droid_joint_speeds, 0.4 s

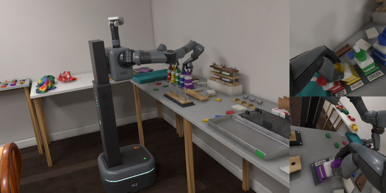R joints 76 41 -58 64 117 -97 -87, 610 -115 137, 0 -1 -100, -60 80 -1, 28, tips 16 24 123, 26 69 125, 6 69 125, -13 40 64. L joints 54 60 -55 117 44 -78 68, 610 147 136, 0 0 -100, -100 -3 0, 30, tips 17 -22 124, 25 -68 125, 6 -69 124, -13 -40 66. Torso joints 594. Base. Camera -482 -2172 669, 30 91 -29, 93 -34 -10

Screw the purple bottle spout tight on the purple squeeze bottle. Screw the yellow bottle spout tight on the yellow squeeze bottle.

[-0.19, 0.78, -0.20, 1.20, -0.32, 1.40, 1.96, 0.86, 0.000, 0.003, 0.000, 0.000, -0.005, 0.000, 0.000, -0.004, -0.001, 0.000, 0.000, -0.011, 0.10, 0.23, 0.12, -0.31, 1.46, 0.78, -2.46, 0.86, 0.001, -0.011, -0.003, 0.000, 0.006, -0.001, 0.000, 0.006, -0.001, 0.000, 0.000, -0.005, -0.011, 0.000, 0.000, 0.000]
